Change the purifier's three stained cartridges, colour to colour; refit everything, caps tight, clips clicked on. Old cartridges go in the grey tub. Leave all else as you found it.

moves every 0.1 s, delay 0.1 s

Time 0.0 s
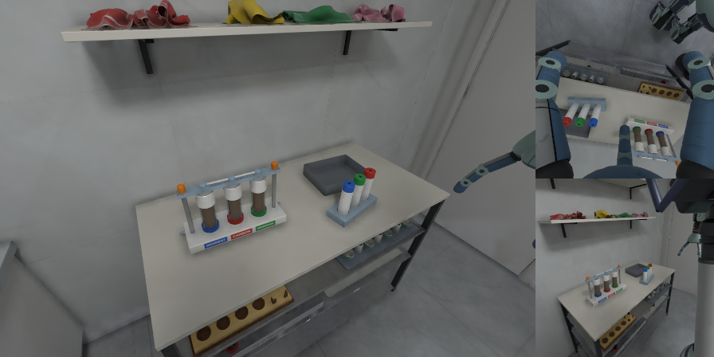C535 R610574329500600500403500477142t500418647i571541647m429541647e558518260 E487535

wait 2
R500501500e500496500
Re500492499
Re500488499
R500501500e500485499
Re500482499
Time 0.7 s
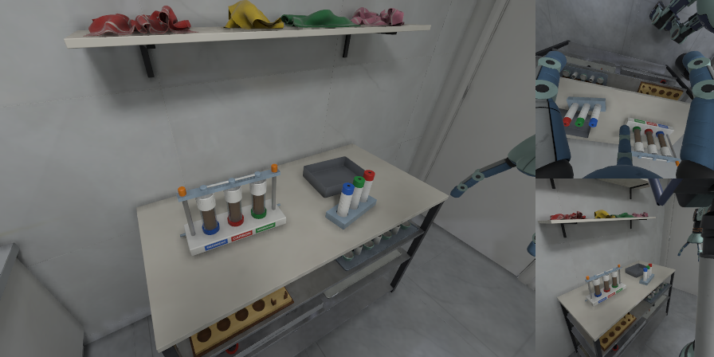C535 R610578329500600500403500477142t500418647i571541647m429541647e558518260 E487535

Re500480500
Re501478500
Re501477501
Re502478501
Re502479501
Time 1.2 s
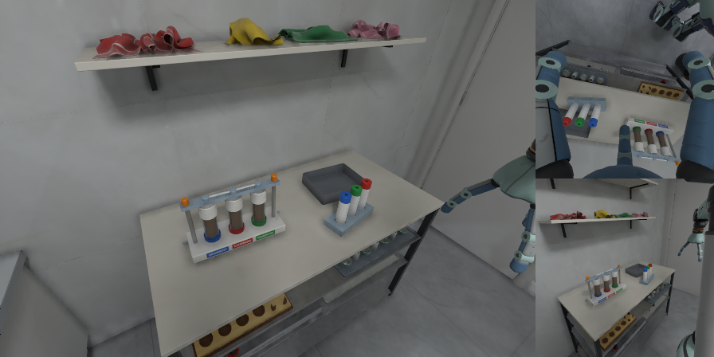C535 R610590329500600500403500477142t500418647i571541647m429541647e558517260 E487535

R500500500e502482501
Re502485501
R500500500e502489501
R500499499e501493500
hold
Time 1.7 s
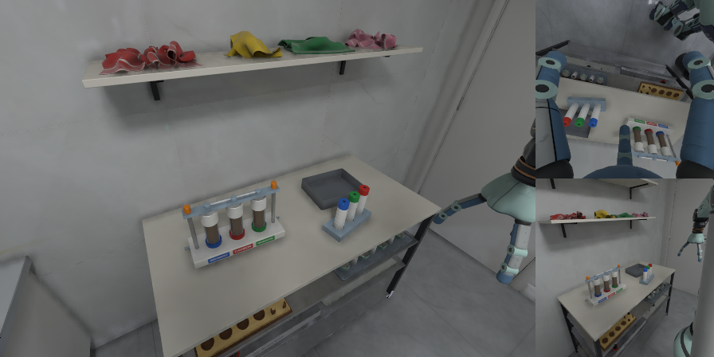C535 R610597330500600500403500477142t500418647i571541647m429541647e559517261 E487535

hold
hold
hold
R500499501
hold
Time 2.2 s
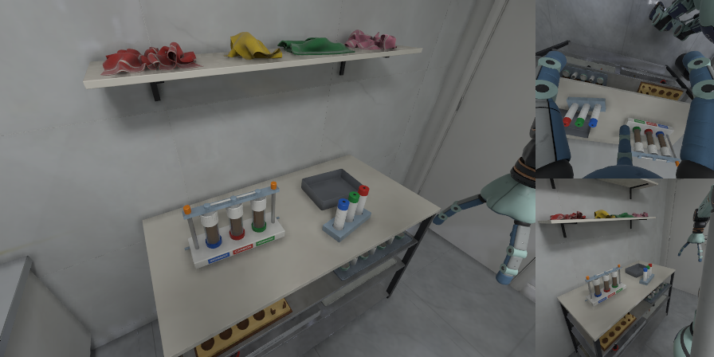C535 R610597330500600500403500477142t500418647i571541647m429541647e559517262 E487535

B503497502
B507493505
B513487509
B518482513
B523478517
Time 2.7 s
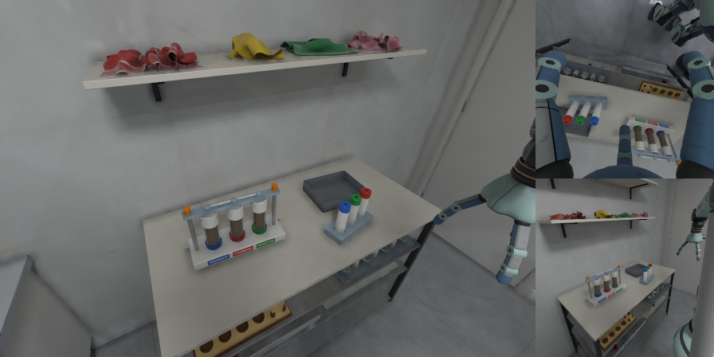C535 R610597330500600500403500477142t500418647i571541647m429541647e559517262 E487535

B527474520
B530471522
B532469524
B534467525
B536465526
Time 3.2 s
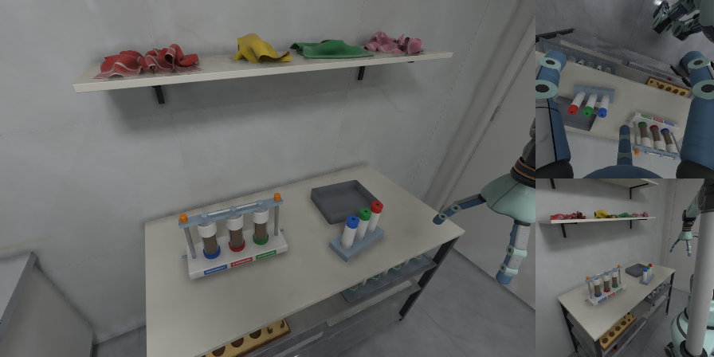C535 R610597330500600500403500477142t500418647i571541647m429541647e559517262 E487535

B537464527
B537465527
B535467526
B533468525
B531470522
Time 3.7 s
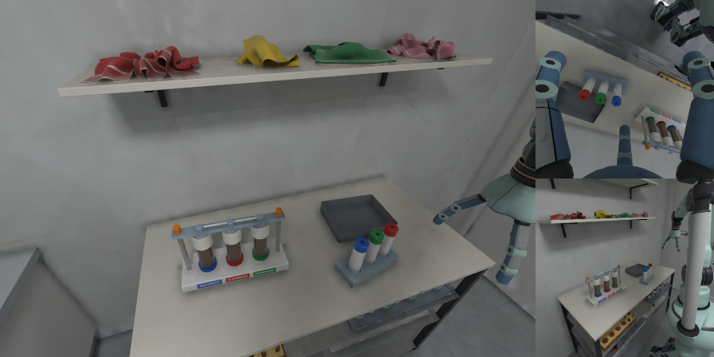C535 R610597330500600500403500477142t500418647i571541647m429541647e559517262 E487535

B527474520
B523478517
B519481514
B514486510
B509491507
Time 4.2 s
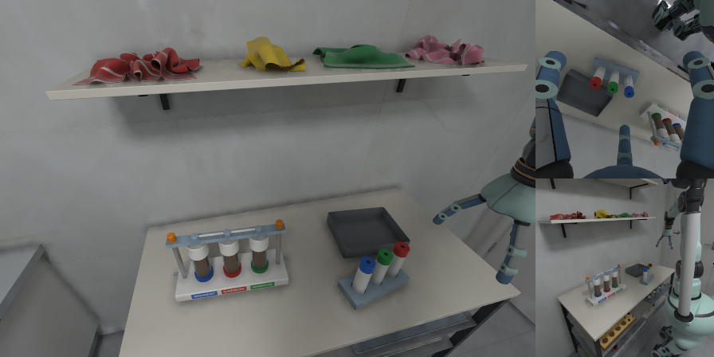C535 R610597330500600500403500477142t500418647i571541647m429541647e559517261 E487535

hold
hold
hold
hold
hold
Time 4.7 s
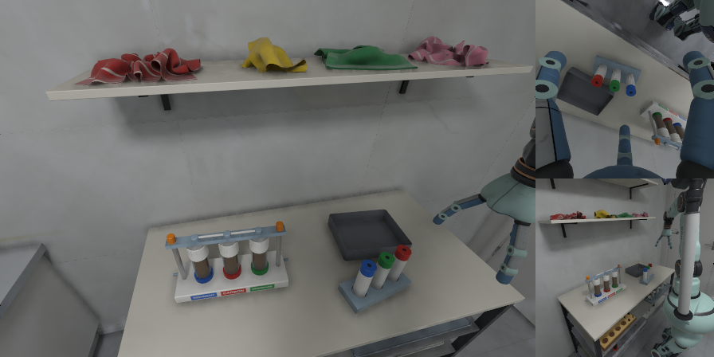C535 R610597330500600500403500477142t500418647i571541647m429541647e559517262 E487535

hold
hold
hold
E498507
E491528
E482556
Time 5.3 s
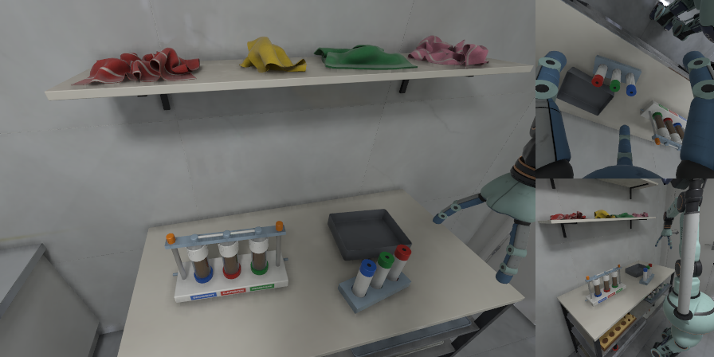C536 R610596330500600500403500477142t500418647i571541647m429541647e559516262 E487536

E476574
E478569
E485546
hold
hold
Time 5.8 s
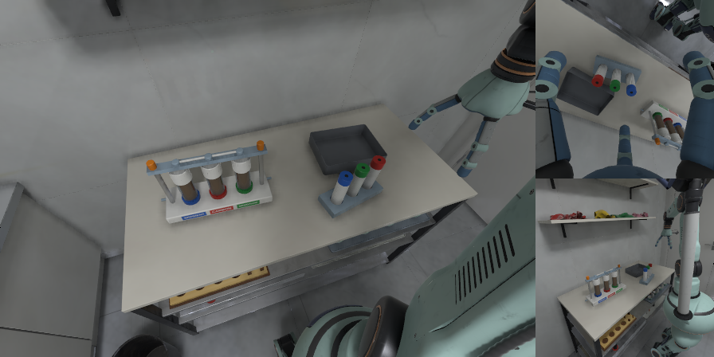C554 R598589343500600500406500467142t500418647i571541647m429541647e555510270 E481554

hold
hold
hold
hold
R482504506500503500500t500507500i494497500m506497500
R462508513500506500500t500512500i490494500m510494500
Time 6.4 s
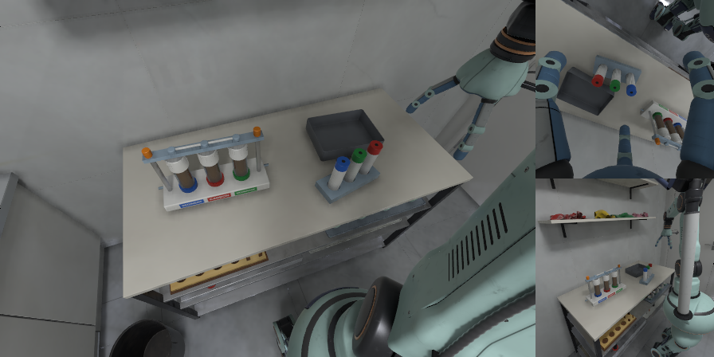C555 R595590345500600500405500468142t500420647i570540647m430540647e554509270 E481555

R449510517500508500500t500511500i490494500m510494500
R445511519500509500500t500509499i491495499m509495499
R442513520500510501500t500506500i491495500m509495500
R442513520500510501500t500505500i490495500m510495500
R442513521501510501500t500506500i490494500m510494500
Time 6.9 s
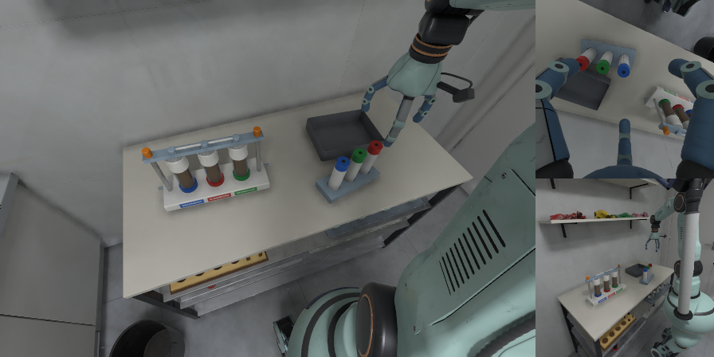C555 R565596355501600500401501485110t500435647i554531647m446531647e551510273 E481555

R442513520501510501500t500507500i490494500m510494500
R442514520500511501500t500508500i490494500m510494500
R442513520500511501500t500508500i490494500m510494500
R442513520500510501500t500508500i490494500m510494500
R443513520501510501500t500508500i490494500m510494500
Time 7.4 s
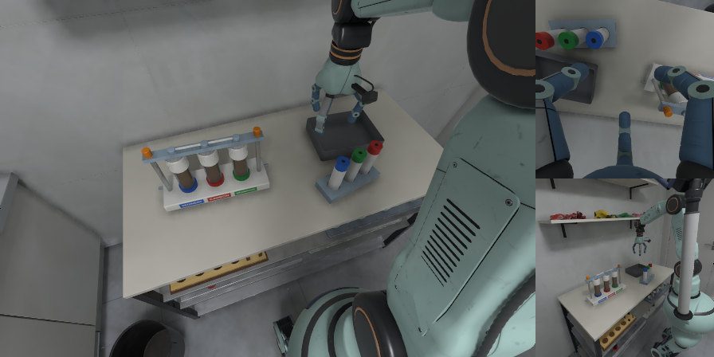C555 R533603365501600499400501505080t500446647i539523647m461523647e545513284 E481555

R442514521501510501500t500508500i489494500m511494500
R443515520500509501500t500511500i489494500m511494500
R443516520500509501500t500512500i489494500m511494500
R445516520501508501500t500512500i495497500m505497500
R454518516501506501500t500512500i495497500m505497500
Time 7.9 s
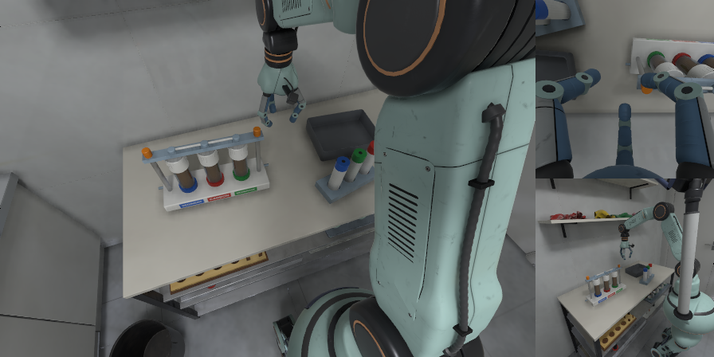C555 R502611376501600500402501522047t500462647i525514647m475514647e533523299 E481555

R467518512500503501500t500513500
R483511507t500511497i484491494m516491494
Rt500504500i499499500m501499500
Rt500501500
hold
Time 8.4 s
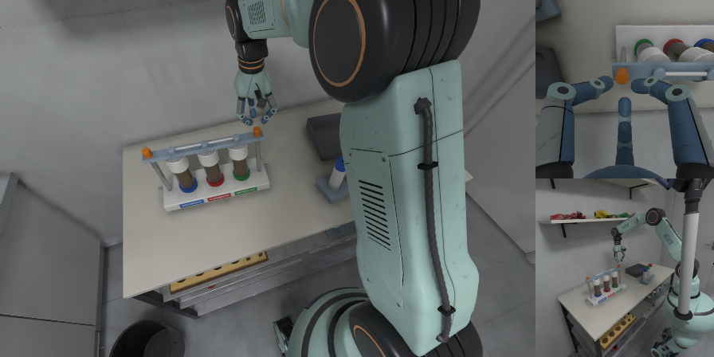C555 R492616379500600500403500525030t500474646i519511646m481511646e528527304 E481555

R500502500
R501510503
R502517505
R502520504500499500500
R501520502
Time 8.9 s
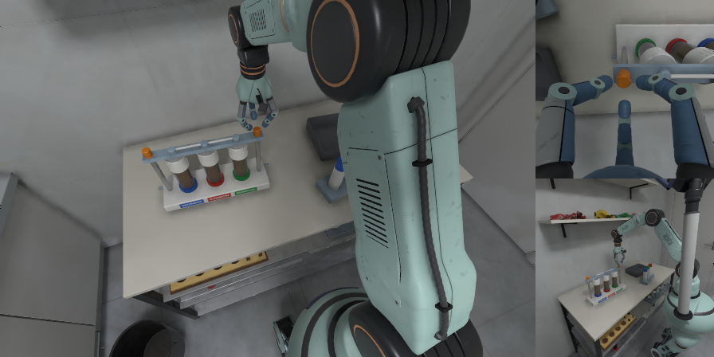C555 R493622380500600499403500524034t500474646i522512647m478512647e527529306 E481555

R500518501
R500515500
R500508500
hold
hold
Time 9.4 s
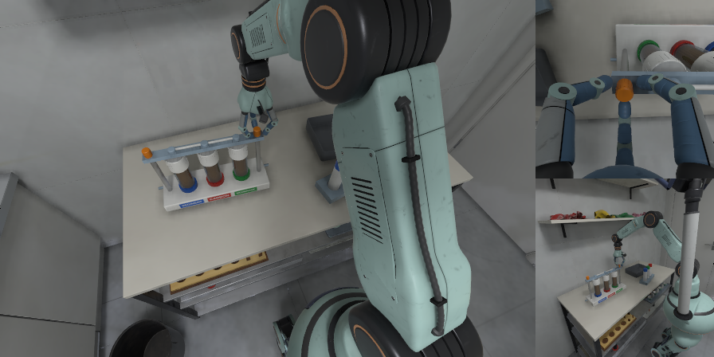C555 R493628380500600500403500524034t500474646i522512647m478512647e526531308 E481555

Rt500504501i495497500m505497500
hold
Rt500505500i495497500m505497500
Rt500506500i495497500m505497500
Rt500506500i495497500m505497500
Rt500506500i495497500m505497500
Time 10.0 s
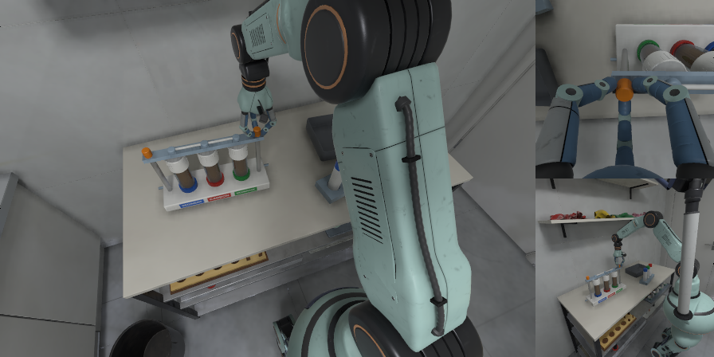C555 R493628380500600500403500524020t500482647i515509647m485509647e526531308 E481555

Rt500502499i497499499m503499499
Rt500512493i484491490m516491490
Rt500522487i472484479m528484479
Rt500529481i465480469m535480469
Rt500528482i466481471m534480471
Rm532480472
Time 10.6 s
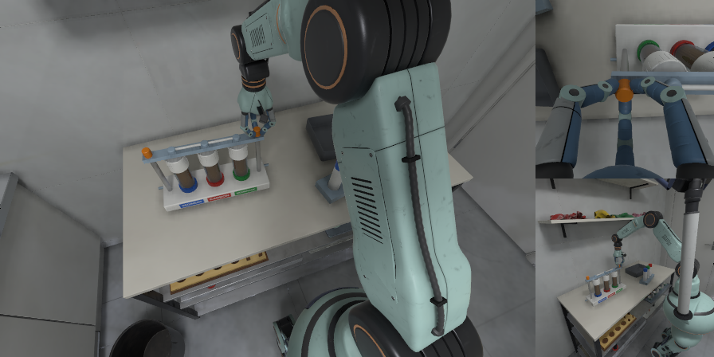C555 R493629380500600500403500524014t500484646i513507646m488509646e526531308 E481555

R501498500
Ri467481472m532479472
hold
R500497500
R500492500
R501486500
R501483499
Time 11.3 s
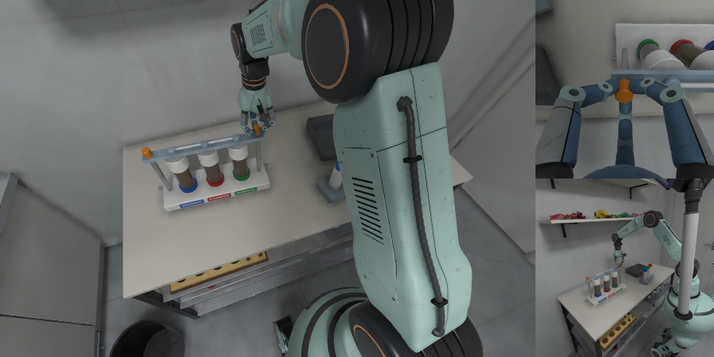C555 R493626380500600500403500524014t500484646i512507646m488508646e527530308 E481555

R500483500
R500489500
Ri468482473m532478472
R500500500
hold
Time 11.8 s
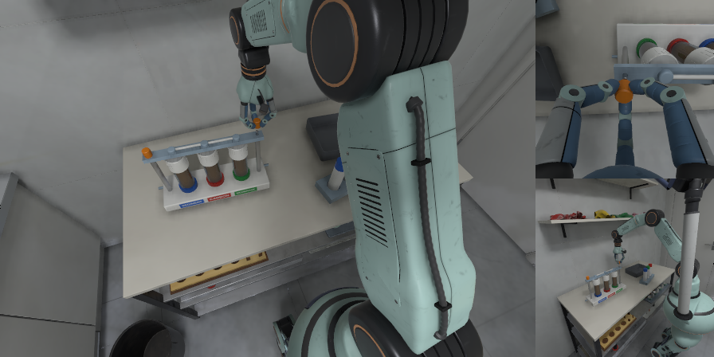C555 R493621380500600500403500524014t500484646i512508645m487508646e527529306 E481555

R501500501t500525485i471483477m530480476
R510501507500502500500t500520489i477486484m524483482
R521505514501503500500t500517492i481488488m520485486
R530517521501505500500t500514493i484489490m518487488
R535530525501506500500t500513494i486491492m516488490
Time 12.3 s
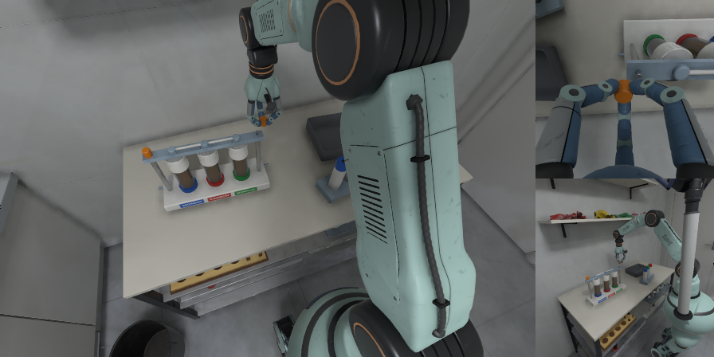C555 R501624386500600501404500528015t500483646i512507645m486507646e530531310 E481555

R533542525501507500500t500512494i488492493m515490491
R527548522501507500500t500511495i489493494m514490492
R521553519501507499500i490493495m513491493
R518554518501506499500t500511495i491493495m512491493
R516556517501506500500t500510495
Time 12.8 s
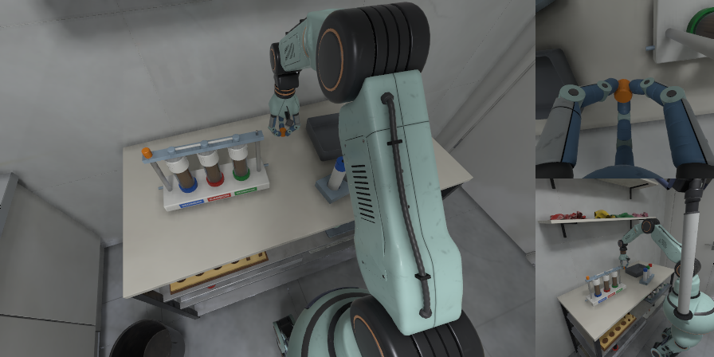C555 R516651398501600501408500540016t500483646i512507646m485507647e533545324 E481555

R514556516501505500500i491494495
R512555512501503500500m512492493
R510553509501502500500
R506542506t500510496i492494496
R502531502m511492494
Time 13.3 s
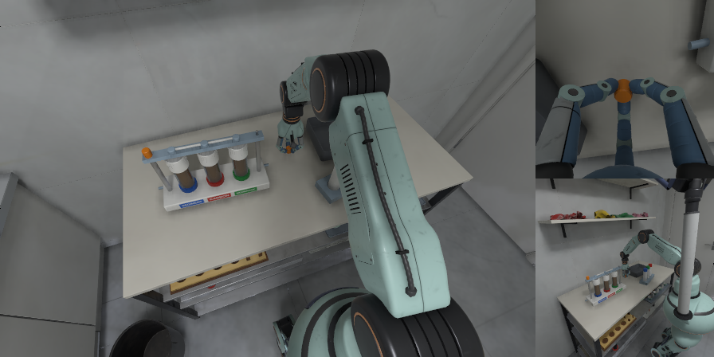C555 R522679405501600501411500545016t500483646i513507646m486507647e534564336 E481555

R500520500
R499513499
R499506500
hold
hold
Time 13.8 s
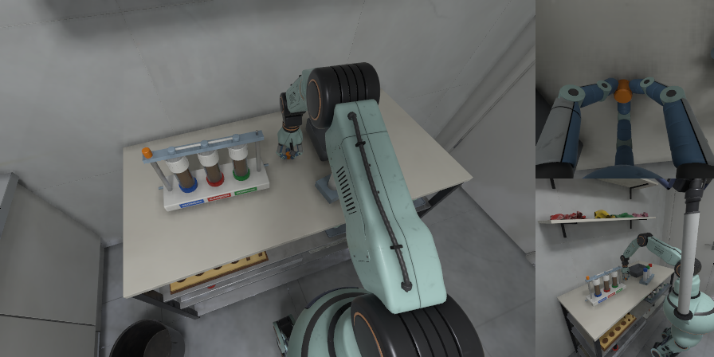C555 R521685405501600502411500545016t500483647i513507646m486507646e534568338 E481555

Rt500505498i496497498m505496497
Rt500500501i499500500m500500501
Rt500498500i502501500m498501500
Rt500496500i504502500m496502500
Rt500492499i509505500m492504499
Rt500491500i510505500m492505500
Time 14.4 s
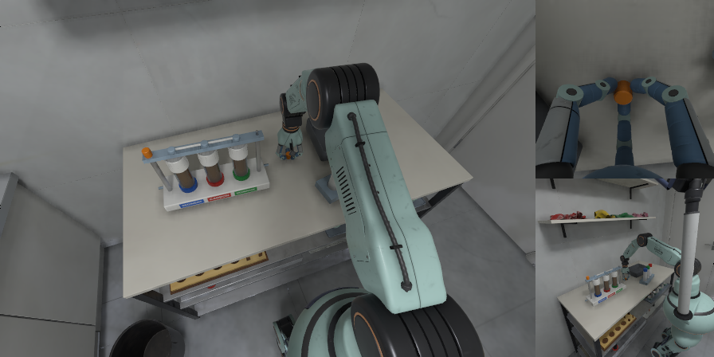C555 R521686405501600502411500545023t500479646i516509646m482509646e534568337 E481555

Rt500491500i510505500m495504500
Rt500494500i508504500m499502500
Rt500496500i505503501
Rt500501500i499500500m502499499
Rt500506499i493497499m506496498
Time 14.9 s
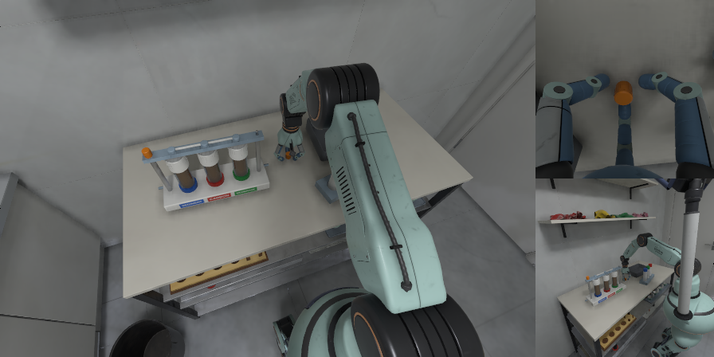C555 R521686405501600502411500545040t500470646i525514646m478513646e534568337 E481555

Rt500510498i489494497m510494496
Rt500509497i489494496m509495496
R500493500t500507498i492495497m507496497
R500480500t500496502i506504503m492505503
R497467500t500494503i509505504m490506504
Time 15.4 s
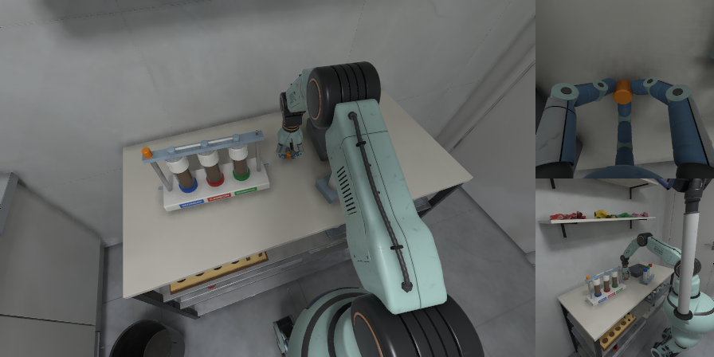C555 R521682405501600502411500545020t500480644i515509643m486508643e534565336 E481555

R491458499t500493503i510505504m490506504
R481452498500499500500t500497501i504502502m496502502
R470452497500498500500t500499500i501500500
R462455496499497500500t500501500i499500500m501500500
R458459494499497500500t500501500
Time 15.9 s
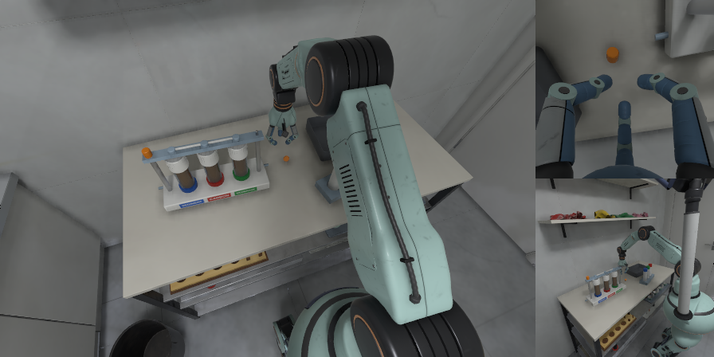C555 R509657403501600502410500543036t500474647i523513647m477513647e529553329 E481555

R455462491499497500500
R453464489500497500500
R451467487500497500500
R450470484499497500500
R449473482499496500500
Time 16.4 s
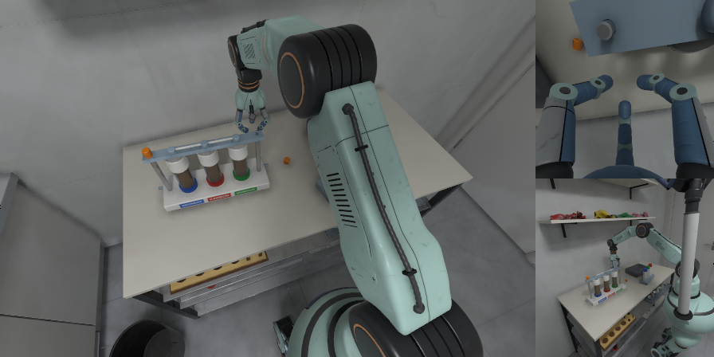C555 R483637396501600502407500538035t500475647i522513647m478513647e519548321 E481555

R450476480499496501500
R450478477499497501500
R450480475499497500500
R449482473500496500500
R449485472500496501500
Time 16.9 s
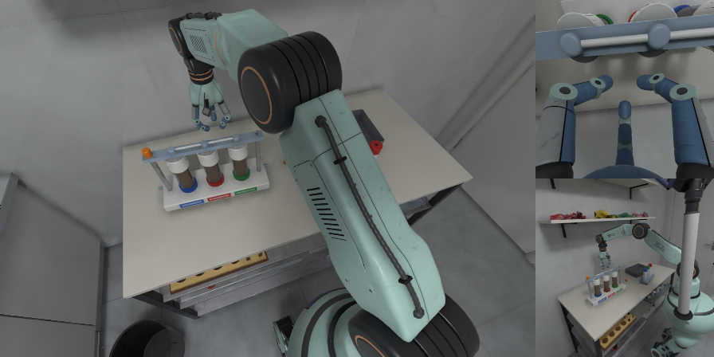C555 R455625383501600501405501531035t500475647i522513647m478513647e506548314 E481555

R450487471499497501500
R450488470499497500500
R450490469499497500500
R450493468500497501500
R455497471500498501500
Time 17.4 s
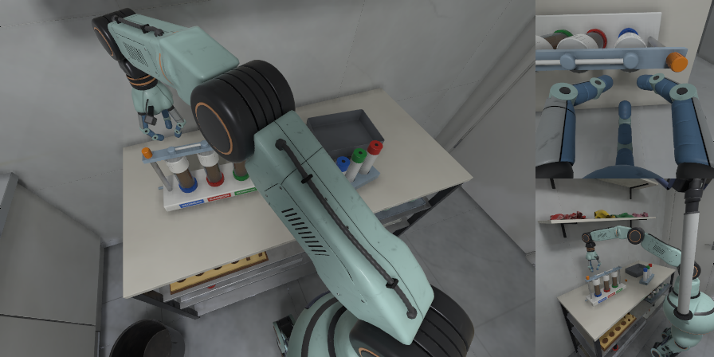C555 R427619365500600501403500525035t500475647i522513647m478513647e492555307 E481555

R464501477
R477504486499499500500
R490503494
hold
hold
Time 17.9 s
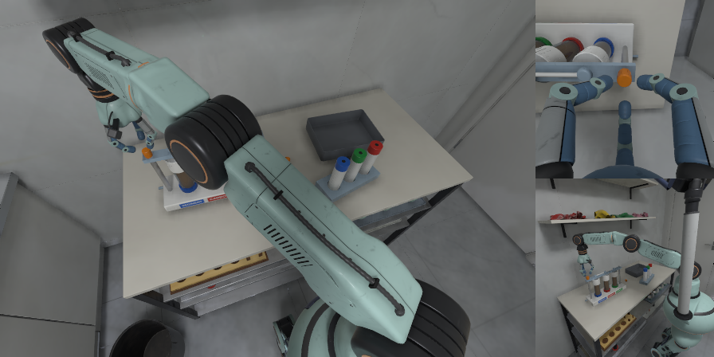C555 R416620358501600500403501524035t500475647i522513647m478513647e485563305 E481555

hold
R501509501
R501518500
R500520500
R500516500
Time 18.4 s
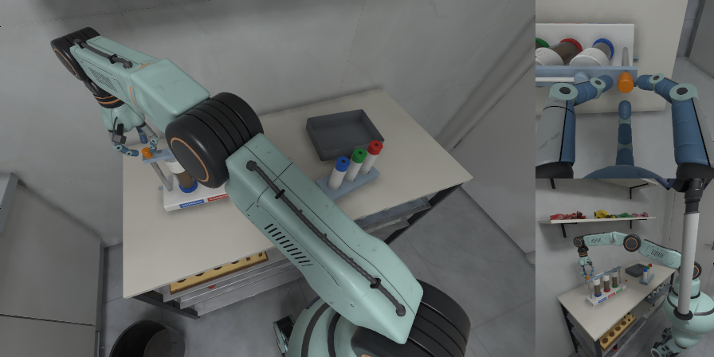C555 R416626358500600500403500524035t500475647i522513647m478513647e485563305 E481555

R500509500
R500502500
hold
hold
Rt500506500i495497500m505497500
hold
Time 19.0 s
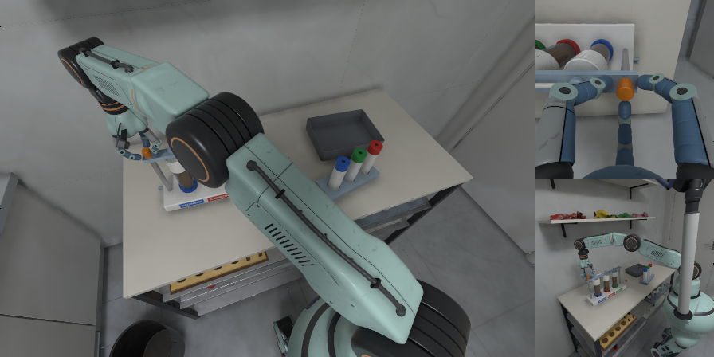C555 R417628358500600500403500524034t500476647i522513647m479513647e485563306 E481555

Rt500506500i495497500
Rt500506500i495497500m505497500
Rt500506500i495497500m505497500
Rt500506500i495497500m505497500
Rt500500499i499499499m505497499
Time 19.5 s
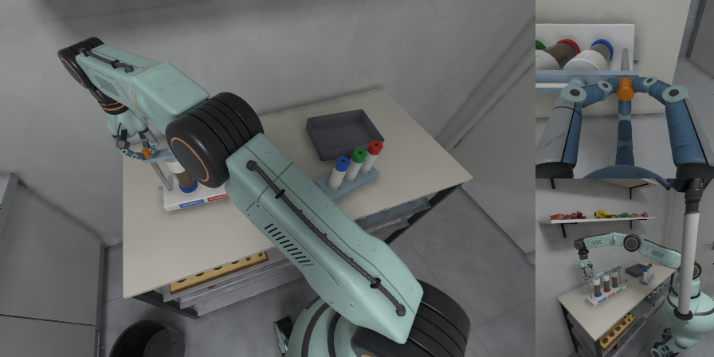C555 R417628358500600500403500524019t500484648i516509648m485509648e485563306 E481555

Rt500512494i485491491m514492492
Rt500523487i473484480m526485481
Rt500525486i471483479m527484479
Rt500522488i474485482m525486482
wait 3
R500494500
R500488500
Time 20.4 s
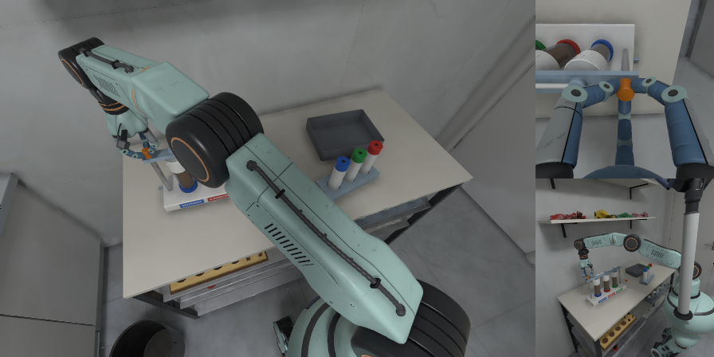C555 R417628358501600500403501524015t500485647i514508646m487508646e485563305 E481555

R500482500t500524486i471483479m528484479
R500482500t500521488i474485482m524486483
R500489500
hold
R500500500
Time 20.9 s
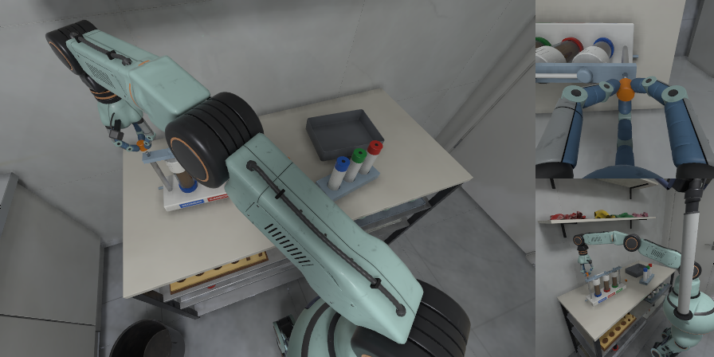C555 R417621358500600500403500524015t500485646i515508646m487508646e485563305 E481555

hold
R500500498t500519490i476486485m522487485
R500501488500499500500t500515492i480489488m518490488
R500505476500498500500t500513494i483490491m515491491
R501517465500496500500t500512494i485491492m514492492
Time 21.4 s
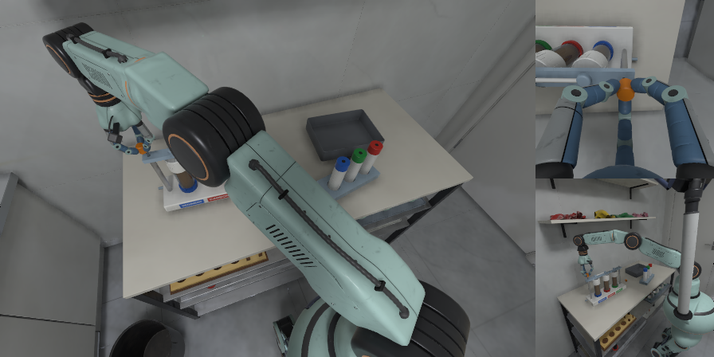C555 R417622353500600500403500522016t500485647i515509647m486508646e487556302 E481555

R502531458500494500500
R502541460500494500500t500509496i487492494m512494494
R502547466500495500500t500510495i487492493m512493493
R503552471499495500500i486492493
R503553474499495500500
